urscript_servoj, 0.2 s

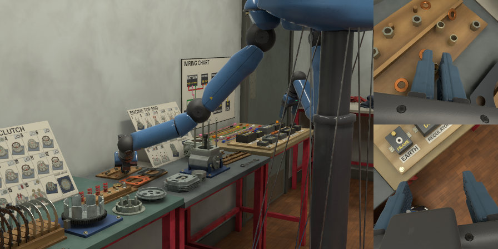R joints 31 -14 143 0 -98 -19, 363 -389 996, 44 -27 -86, -26 -95 17, 70. L joints 42 34 37 54 -66 84, 609 472 812, 64 -42 -64, -54 -84 0, 11. Torso joints 713. Base. Camera -1048 1665 1349, 72 -68 -17, -69 -73 0
servoj([0.5490, -0.2525, 2.4989, -0.0028, -1.7024, -0.3301]) # right
rq_move(65) # right
servoj([0.7359, 0.5901, 0.6405, 0.9395, -1.1579, 1.4587]) # left
rq_move(225) # left
set_torso([0.713])
set_base([0.000, 0.000, 0.0000])

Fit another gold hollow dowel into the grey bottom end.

servoj([0.5508, -0.2530, 2.4992, -0.0016, -1.7020, -0.3314]) # right
servoj([0.7356, 0.5543, 0.7582, 0.9105, -1.2112, 1.5086]) # left
rq_move(255) # left
